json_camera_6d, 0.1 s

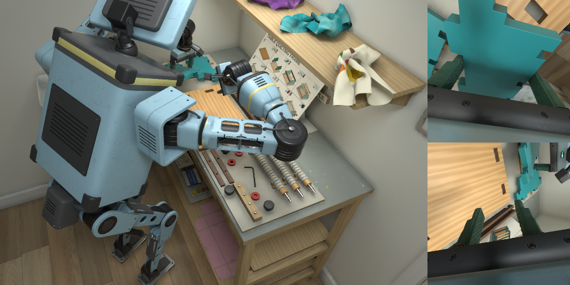R 18 -229 1328, -31 3 95, -27 -96 -6, 50. L -150 -330 1566, -15 70 70, -67 45 -59, 100. Base. Camera 992, 3 -70 -71
{"right": {"position": [0.018, -0.229, 1.328], "rotation": [-0.912, 0.273, -0.307, -0.268, -0.962, -0.059], "gripper": 0.050}, "left": {"position": [-0.150, -0.330, 1.566], "rotation": [0.723, 0.564, -0.400, -0.673, 0.446, -0.590], "gripper": 0.100}, "base": [0.000, 0.000, 0.000]}

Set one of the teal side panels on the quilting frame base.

{"right": {"position": [0.018, -0.228, 1.329], "rotation": [-0.911, 0.273, -0.308, -0.268, -0.962, -0.059], "gripper": 0.050}, "left": {"position": [-0.118, -0.312, 1.531], "rotation": [0.865, 0.378, -0.330, -0.481, 0.442, -0.757], "gripper": 0.090}, "base": [0.000, 0.000, 0.000]}
